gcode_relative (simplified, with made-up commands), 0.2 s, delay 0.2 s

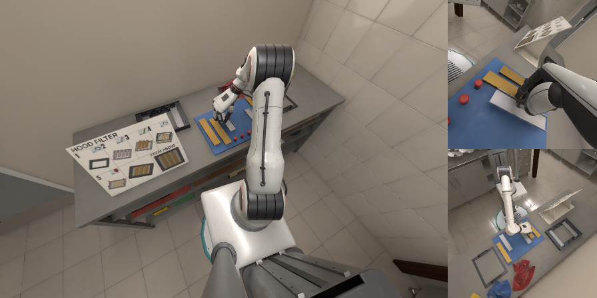R 589 -55 923, 1 0 -100, -17 99 0, 0, tips 21 58 176, 33 74 178, 9 76 177, -14 58 85, -30 58 76. Base. Camera 5 135 1640, 47 -15 -87, -31 -95 0

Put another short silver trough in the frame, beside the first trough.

G91 G1 X17.8 Y42.9 Z1.3 A0.2 B-0.6 C-0.5 S0.6
M100 (middle) 0.0 -0.8 -1.0
M100 (ring) -0.4 0.3 -1.2
M100 (little) -0.3 0.4 -1.1
